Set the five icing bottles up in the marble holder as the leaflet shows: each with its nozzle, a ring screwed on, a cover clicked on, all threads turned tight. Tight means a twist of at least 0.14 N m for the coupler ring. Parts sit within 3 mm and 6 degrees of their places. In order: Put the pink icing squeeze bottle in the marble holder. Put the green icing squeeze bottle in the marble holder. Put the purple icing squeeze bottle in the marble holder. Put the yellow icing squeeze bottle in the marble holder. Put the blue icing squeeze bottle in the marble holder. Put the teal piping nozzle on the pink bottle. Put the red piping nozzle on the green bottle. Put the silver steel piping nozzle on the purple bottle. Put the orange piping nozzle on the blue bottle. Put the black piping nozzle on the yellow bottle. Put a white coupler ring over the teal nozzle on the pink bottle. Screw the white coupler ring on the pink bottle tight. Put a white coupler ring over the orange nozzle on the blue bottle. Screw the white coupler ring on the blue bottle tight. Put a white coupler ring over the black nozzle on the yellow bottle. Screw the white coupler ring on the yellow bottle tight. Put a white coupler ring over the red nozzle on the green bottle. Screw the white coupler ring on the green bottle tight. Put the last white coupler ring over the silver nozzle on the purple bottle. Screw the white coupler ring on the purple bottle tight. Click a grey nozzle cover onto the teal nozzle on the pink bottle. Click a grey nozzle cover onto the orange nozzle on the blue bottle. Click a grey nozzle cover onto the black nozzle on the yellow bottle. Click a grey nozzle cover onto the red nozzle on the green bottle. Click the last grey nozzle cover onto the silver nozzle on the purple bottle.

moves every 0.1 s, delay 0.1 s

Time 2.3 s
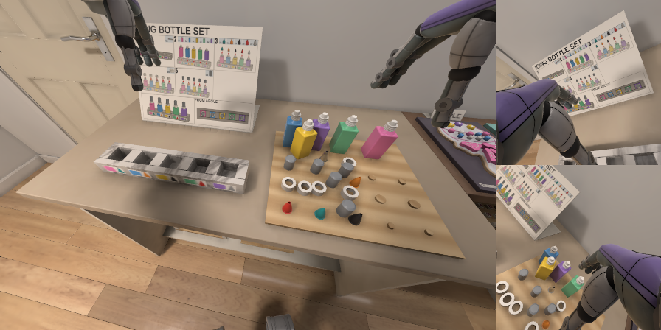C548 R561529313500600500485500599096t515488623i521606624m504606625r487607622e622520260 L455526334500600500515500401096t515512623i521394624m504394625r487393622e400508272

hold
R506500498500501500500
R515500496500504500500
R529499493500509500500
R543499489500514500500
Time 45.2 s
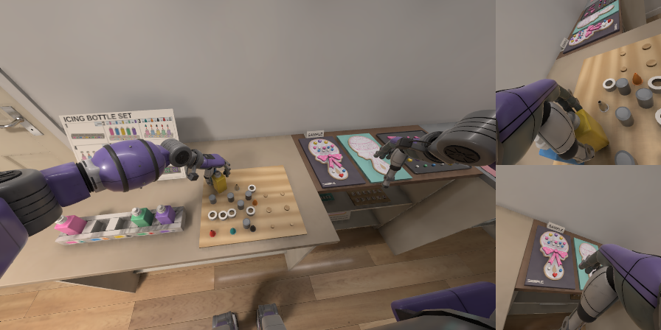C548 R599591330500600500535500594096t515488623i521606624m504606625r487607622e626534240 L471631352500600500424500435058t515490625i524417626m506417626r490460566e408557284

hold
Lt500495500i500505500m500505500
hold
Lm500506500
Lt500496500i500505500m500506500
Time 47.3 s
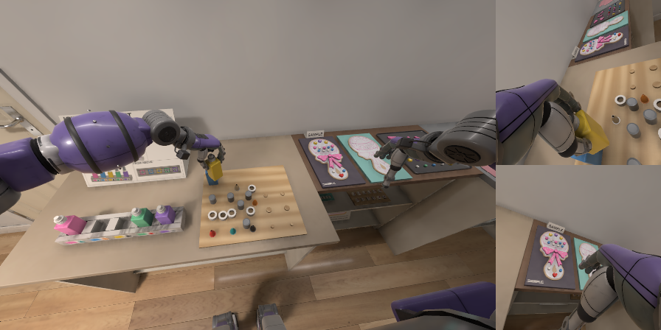C548 R599591330500600500535500594096t515488623i521606624m504606625r487607622e625534240 L469604351500600500428500431036t515480624i523429625m506429625r490459558e401545283

L453474477499486500500r500499498
L446487473500485500500e465487456
L445496471500485500500
L444497471499484500500
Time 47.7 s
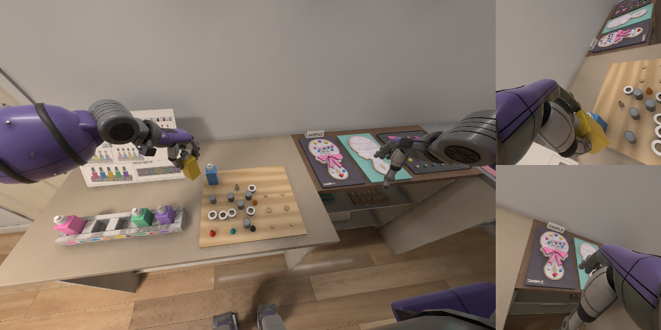C548 R599591330500600500535500594096t515488623i521606624m504606625r487607622e626534240 L450595341500600501443501418036t515480624i523429625m506429625r490458556e388538269

L445498471499483500500
L445498472499483501500
L445498472499483501500
L443498472499483500500
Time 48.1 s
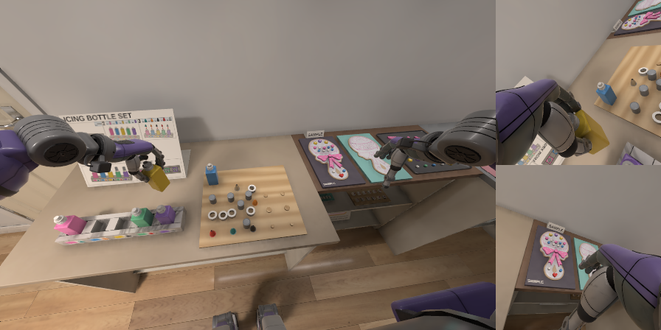C548 R599591330500600500535500594096t515488623i521606624m504606625r487607622e626534240 L427594329500600500465500406036t515480624i523429625m506429625r490458556e377536248

L444499472500483500500
L444500471500484500500
L450511474500485500500
L456528478499485500500
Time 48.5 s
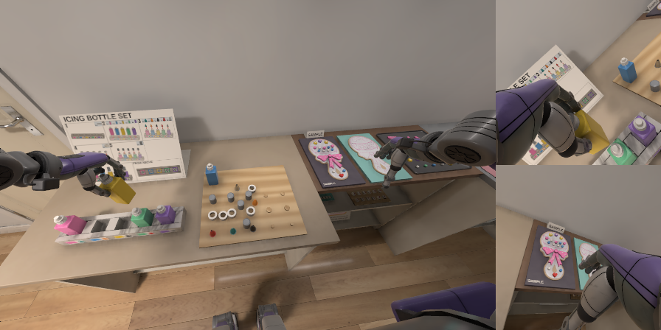C548 R599591330500600500535500594096t515488623i521606624m504606625r487607622e626534240 L403594318500600500488500401036t515480624i523429625m506429625r490458556e374532227

L470543485499487501500
L481551491500488501500
L491546495500491500500
L498532498500495500500
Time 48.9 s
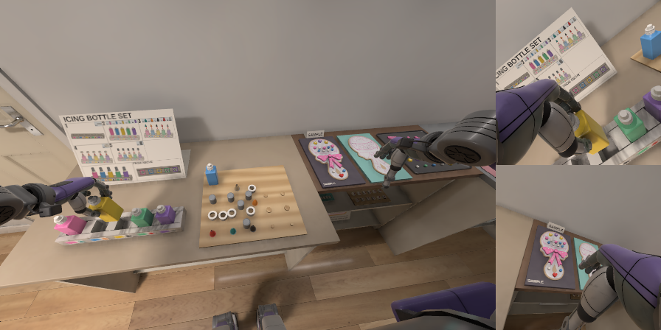C548 R599591330500600500535500594096t515488623i521606624m504606625r487607622e626534240 L392612312500600500507500400036t515480624i523429625m506429625r490458556e374532221

L500518500500497501500
L501512500
L500507500500499500500
hold
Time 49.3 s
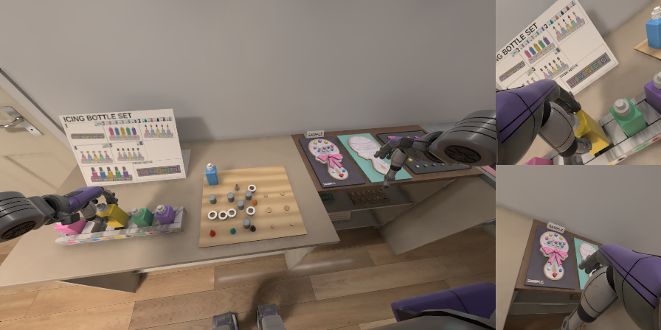C548 R599591330500600500535500594096t515488623i521606624m504606625r487607622e626534240 L391620312500600499510499401036t515480624i523429625m506429625r490458556e374535225

hold
hold
L501501500
L501503501
L500506500
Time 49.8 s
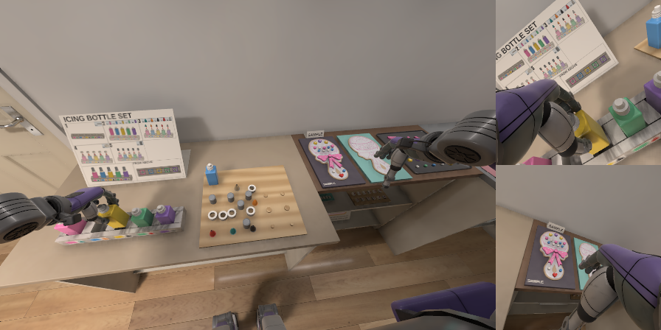C548 R599591330500600500535500594096t515488623i521606624m504606625r487607622e626534240 L392621312500600499511499401036t515480624i523429625m506429625r490458556e374535225

L500508500
L500511500501499500500
L500512500
L500514500500500500500
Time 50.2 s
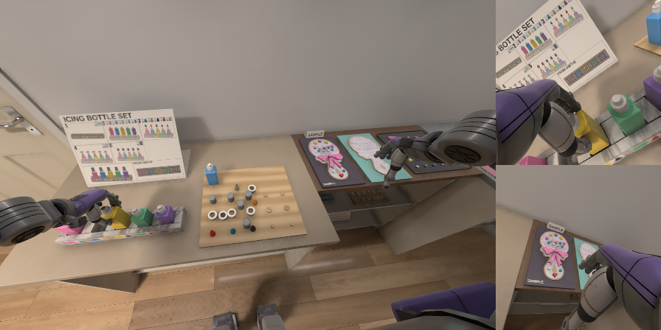C548 R599591330500600500535500594096t515488623i521606624m504606625r487607622e626534240 L392625312500600500511500401036t515480624i523429625m506429625r490458556e374537227

L500514500
L500512500e501503509
L500510500
L500504500
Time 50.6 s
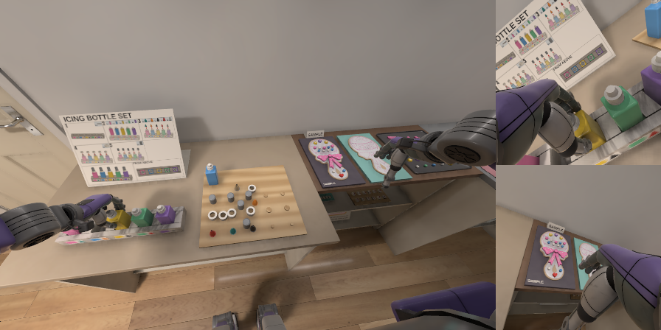C548 R599591330500600500535500594096t515488623i521606624m504606625r487607622e626534240 L392630312500600500511500401036t515480624i523429625m506429625r490458556e374539229

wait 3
Lt501485497i500507499m500507498
L500500500t499500500i500501500m500501500
Lt500501500i500499500m500499500
Lt500502500i500498500m500499500
Lt500501500i500498500m500498500
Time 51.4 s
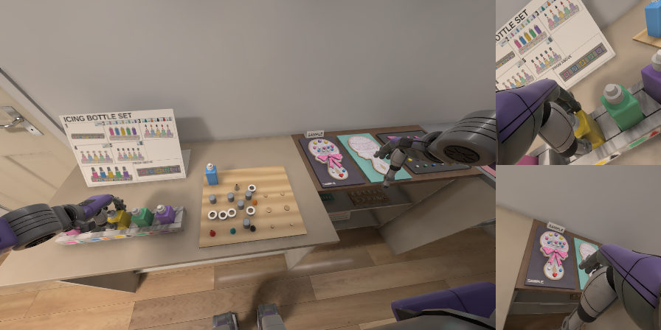C548 R599591330500600500535500594096t515488623i521606624m504606625r487607622e626534240 L392631312500600500511500401040t515482625i523428626m506428626r490458556e374539230

L500498500t500502500i500498500m500498500
L500489500t500507500i500492500m500491500r500501504
L502478502t500507500i500491500m500490500r500502506
L511465508r500503507
L524458517r500501506
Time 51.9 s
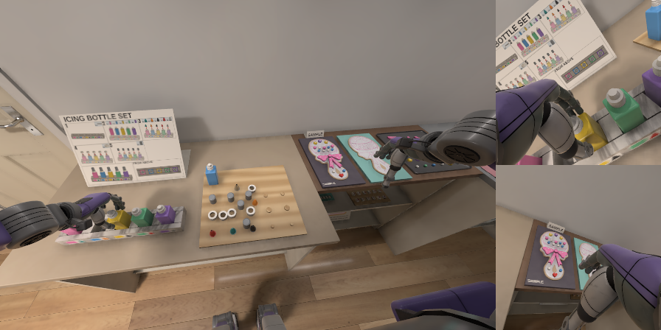C548 R599591330500600500535500594096t515488623i521606624m504606625r487607622e626534240 L392627312500600500511500401053t515488625i523420626m506420626r490459559e374537228

L537461526r500500504
L547469533r500499503
L552479537
L553485537e511508553
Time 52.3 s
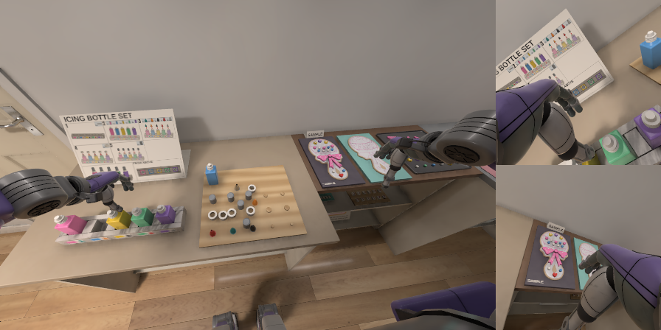C548 R599591330500600500535500594096t515488623i521606624m504606625r487607622e626534240 L406611322500600500511500401058t515490625i523417626m506416626r490460565e375537235

L555488538e517507558
L554491538t500499500e522507557
L555493539e528508557
L556495539e533508556
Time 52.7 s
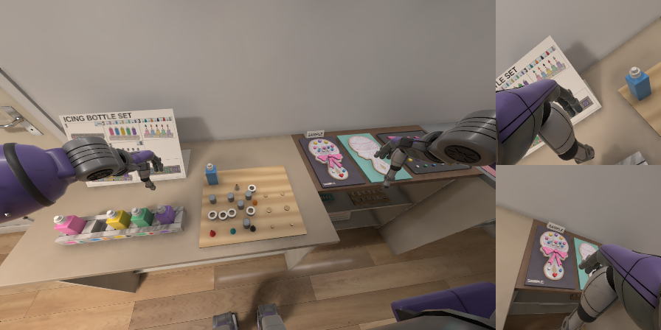C548 R599591330500600500535500594096t515488623i521606624m504606625r487607622e626534240 L428606337500600500511500401058t515490625i523417626m506416626r490460566e381540257

L555497539e538508552
L554500538e542508548
L548508533e541510540
L540515527e537512531
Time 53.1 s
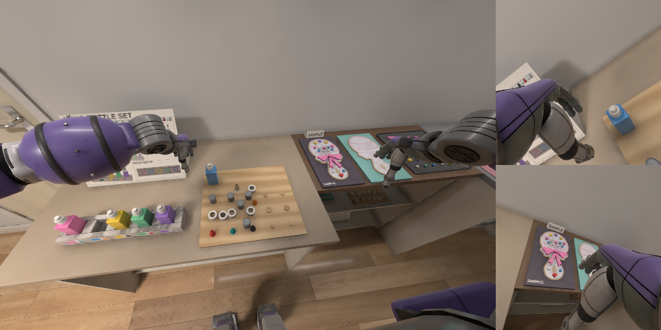C548 R599591330500600500535500594096t515488623i521606624m504606625r487607622e626534240 L451605353500600499511499401058t515490625i523417626m506416626r490460566e397544280

L525517517
L511514508
L502509502
hold
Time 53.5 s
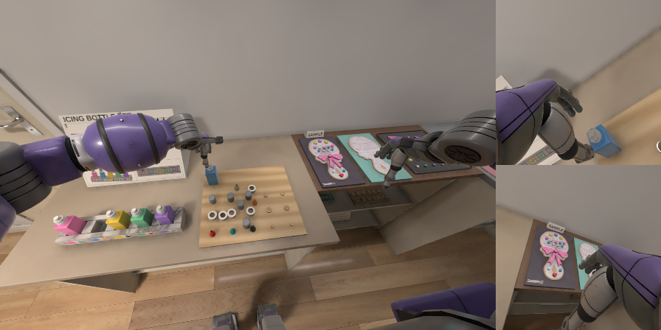C548 R599591330500600500535500594096t515488623i521606624m504606625r487607622e625534240 L463610361500600499511500401058t515490625i523417626m506416626r490460566e408548288

hold
hold
L499509500
L499518500500501500500
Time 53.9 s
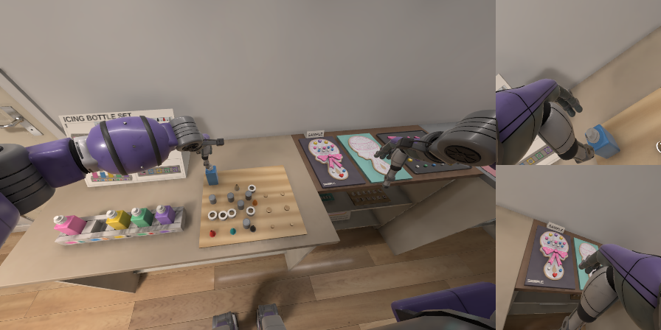C548 R599591330500600500535500594096t515488623i521606624m504606625r487607622e625534240 L463612361500600500511500401058t515490625i523417626m506416626r490460566e408548288

L500525500
L500528500
L500530500
L500529500e507512499
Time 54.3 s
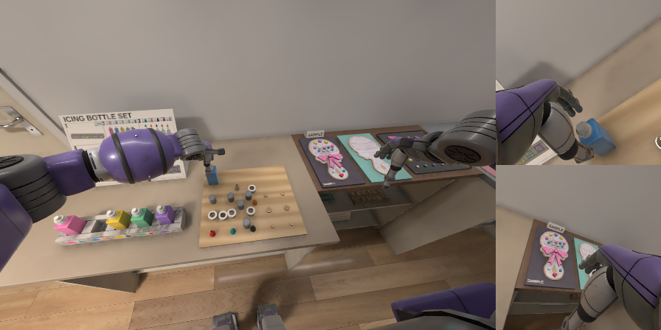C548 R599591330500600500535500594096t515488623i521606624m504606625r487607622e626534240 L463622361500600500510500401058t515490625i523417626m506416626r490460566e410553288

L500522500e506508500
L500515500
hold
hold
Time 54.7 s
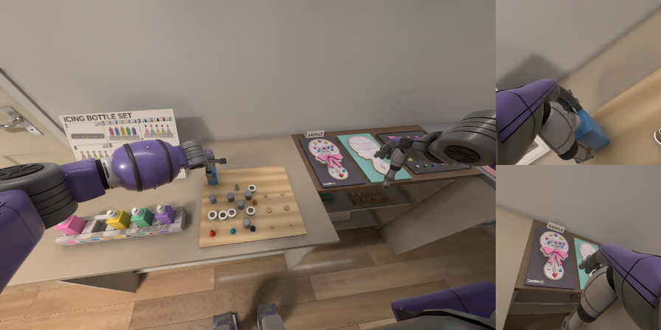C548 R599591330500600500535500594096t515488623i521606624m504606625r487607622e626534240 L463631361500600500510500401058t515490625i523417626m506416626r490460566e413557287

hold
L500500500
Lt500498500i500502500m500503500
Lt500495500i500505500m500505500
Lm500505500
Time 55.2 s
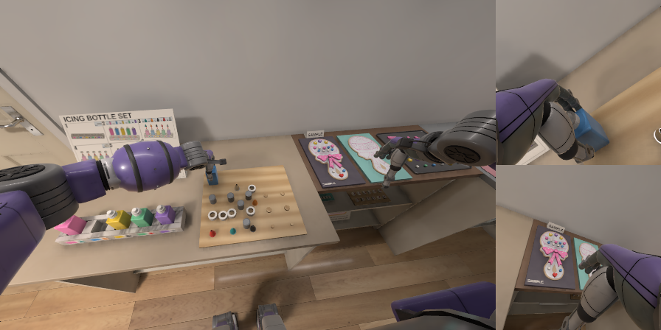C548 R599591330500600500535500594096t515488623i521606624m504606625r487607622e626534240 L463631361500600500510500401056t515489625i523418626m506417626r490460566e413558287

Lt500496500i500505500m500506500
Lt500496500i500505500m500506500
Lt500496500i500505500m500506500
Lt500496500i500506500m500506500
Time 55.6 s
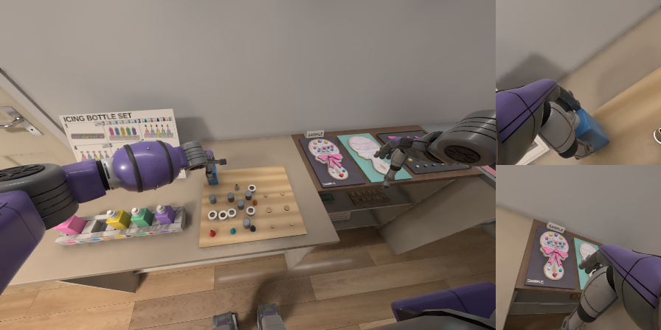C548 R599591330500600500535500594096t515488623i521606624m504606625r487607622e626534240 L463631361500600500510500401044t515484625i523424626m506425626r490460566e413558287

Lt500496500i500506500m500506500
Lt500499500i500501500m500502500
Lt501488498i500504499m500505498r500500499
Lt502477495i499509498m500509496r500500497
Lt502470491i499514496m499513494
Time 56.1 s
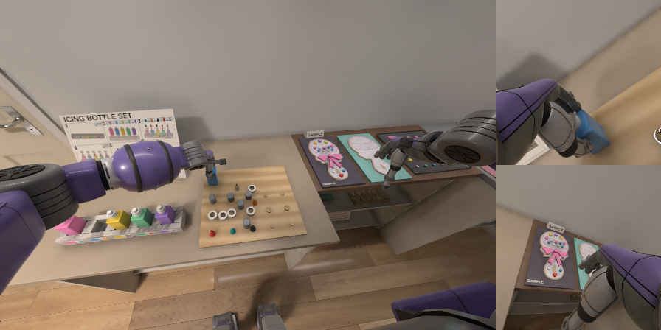C548 R599591330500600500535500594096t515488623i521606624m504606625r487607622e626534240 L463631361500600500510500401038t515481625i524428626m506428626r490459565e413558287

L499498500t502472492r500500497
L499490500t502471492i498516496m499515495r500500497
L499479500
L497464499r500500497
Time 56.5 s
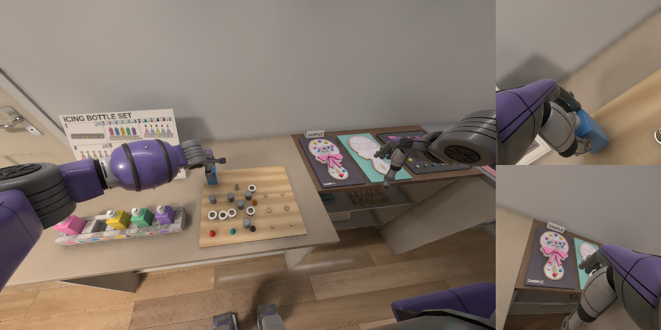C548 R599591330500600500535500594096t515488623i521606624m504606625r487607622e626534240 L462628361500600500510500401036t515480624i523429625m506429625r490459561e412557287

L493452496i499515496r500499497e483475498
L483448491e475470491
L472455483t502470491r500499497e469473482
L461469477e464480472
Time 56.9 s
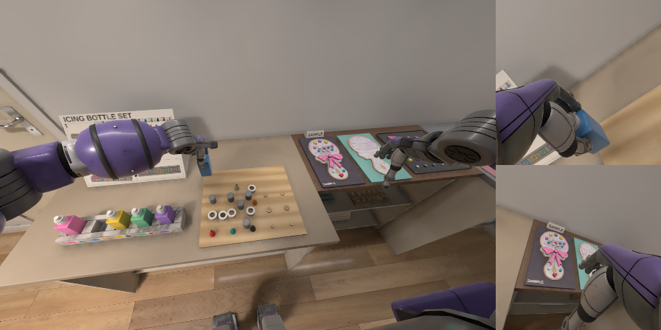C548 R599591330500600500535500594096t515488623i521606624m504606625r487607622e625534240 L457610358500600500510500401036t515480624i524429625m506429625r490459558e405548286

L453482473e462486464
L448489471r500499499e462489458
L448491470e466489454
L449492470e470489453
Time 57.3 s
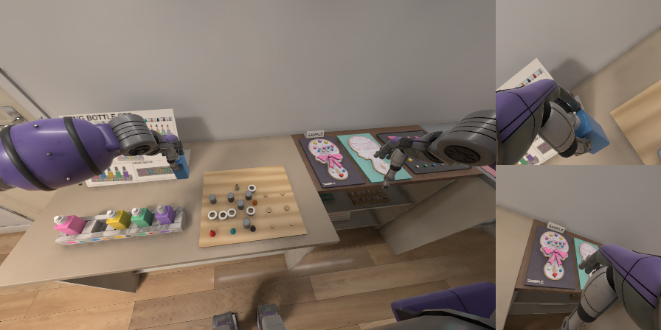C548 R599591330500600500535500594096t515488623i521606624m504606625r487607622e626534240 L438602347500600500510500401036t515480624i524429625m506429625r490458556e390541272

L448492470e474488451
L450494470e479489452
L449491471500499500500
L450493471
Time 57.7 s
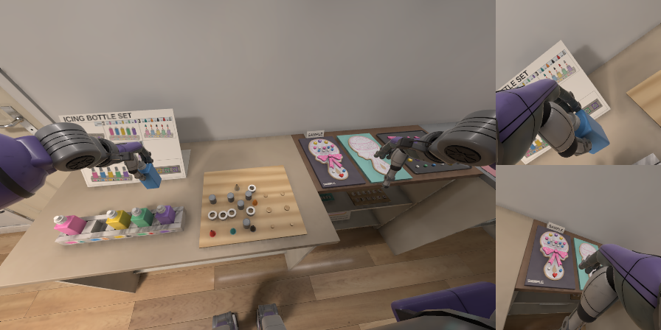C548 R599591330500600500535500594096t515488623i521606624m504606625r487607622e626534240 L417599335500600500510500401036t515480624i524429625m506429625r490457556e378537251

L448492470
L449492471
L448493471
L450496471
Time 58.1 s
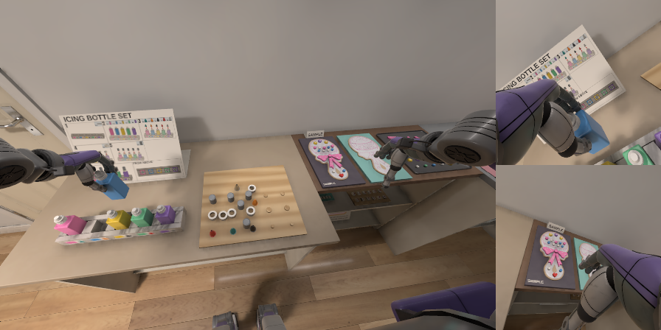C548 R599591330500600500535500594096t515488623i521606624m504606625r487607622e626534240 L395596323500600500511500401036t515480624i524429625m506429625r490457556e374533231

L451501471
L458518475
L468536482
L480546489
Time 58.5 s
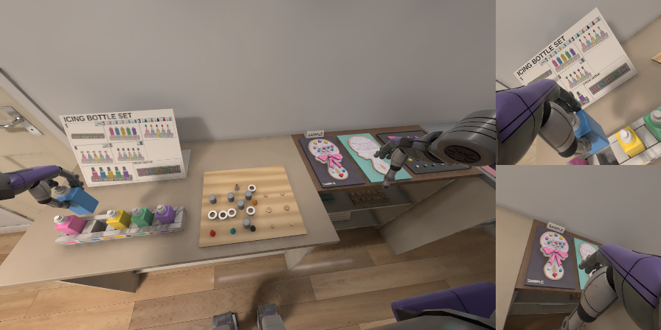C548 R599591330500600500535500594096t515488623i521606624m504606625r487607622e626534240 L377600312500600500511500401036t515480624i524429625m506429625r490457556e374530217

L489547494
L496536497
L499522499
L500513500
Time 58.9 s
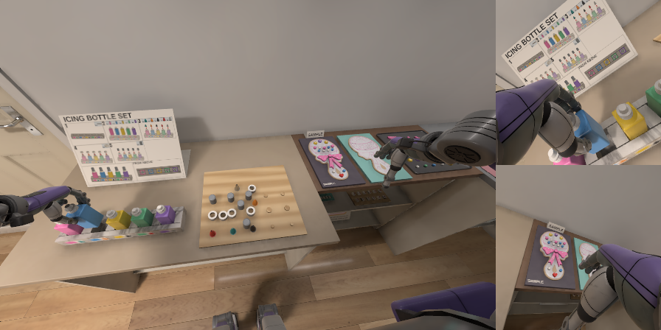C548 R599591330500600500535500594096t515488623i521606624m504606625r487607622e626534240 L372617310500600500511500401036t515480624i524429625m506429625r490457556e374532220

L501509500
L500504500
hold
hold
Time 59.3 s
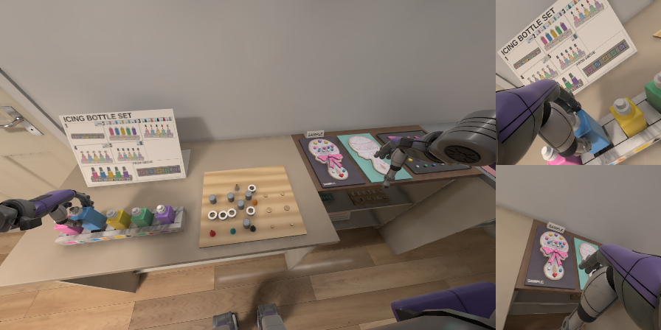C548 R599591330500600500535500594096t515488623i521606624m504606625r487607622e626534240 L372620310500600500511500401036t515480624i524429625m506429625r490457556e374534222

L500501500
L500503500
L501506500
L501508499
L501511500
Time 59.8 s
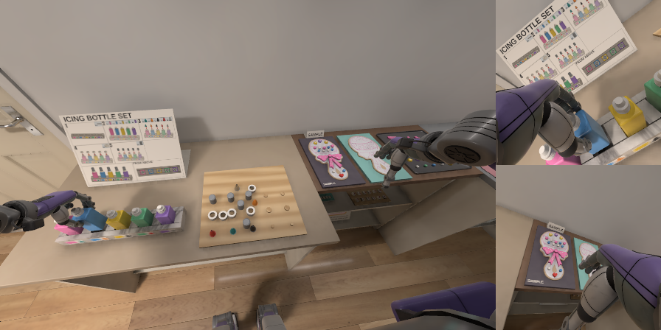C548 R599591330500600500535500594096t515488623i521606624m504606625r487607622e626534240 L373622310500600500511500401036t515480624i524429625m506429625r490457556e374534222

L500512500
L500513500
L500514500
L500512500
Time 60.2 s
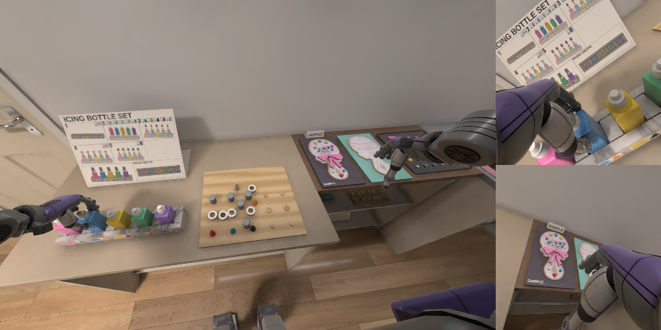C548 R599591330500600500535500594096t515488623i521606624m504606625r487607622e626534240 L373628310500600500511500401036t515480624i524429625m506429625r490457556e374536225

L500510500
L500505500
L500502500
hold
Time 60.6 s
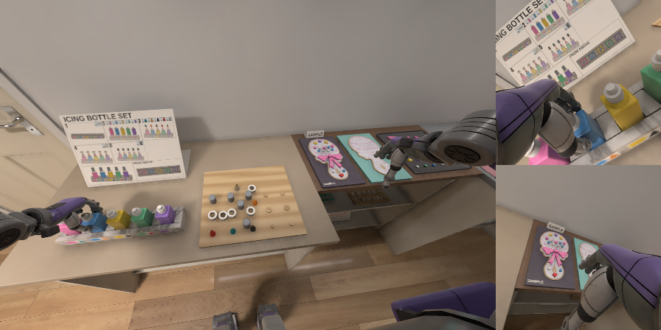C548 R599591330500600500535500594096t515488623i521606624m504606625r487607622e626534240 L373631310500600500511500401036t515480624i524429625m506429625r490457556e374537227

hold
Lt502485497i499508498m500507498
L500499500t500501500i500501500m500501500
Li500499500m500499500
Lt500501500i500498500m500498500
Lt500501500i500498500m500498500
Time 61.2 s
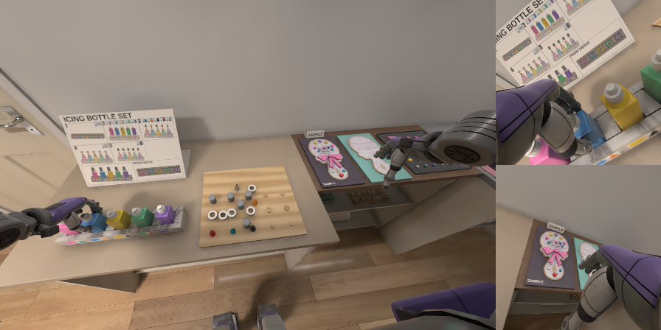C548 R599591330500600500535500594096t515488623i521606624m504606625r487607622e626534240 L373631310500600500511500401039t515483625i524428625m506428626r490457556e374537227

L500498500t500502500i500497500m500497500
L500490500t500506500i500493500m500493500r500501504
L501479500t500504500i500494500m500494500r500502506
L510464500500502500500i500496500r500502508
